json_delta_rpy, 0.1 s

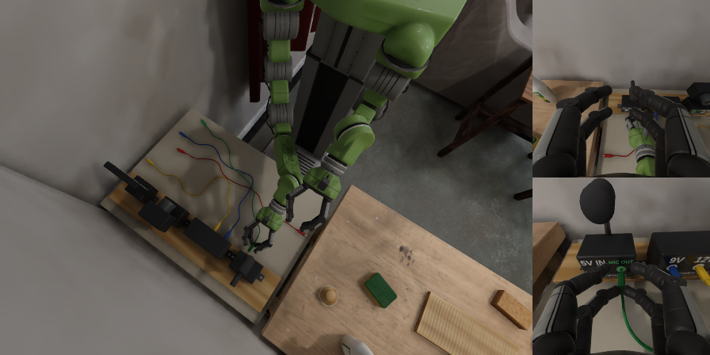R 693 119 64, 88 -2 -47, -2 -100 0, 27, tips 18 -21 147, 18 22 147, -18 9 144, -18 -9 144. L 604 200 348, 87 0 -50, 0 -100 0, 26, tips 18 21 146, 18 -21 147, -18 -21 147, -18 21 147. Base. Camera 774 184 1007, -31 -17 -93, -56 83 4

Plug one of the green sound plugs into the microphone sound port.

{"right": {"position": {"x": 2.3, "y": 0.0, "z": -0.5}}, "left": {"grip": 0.21}}
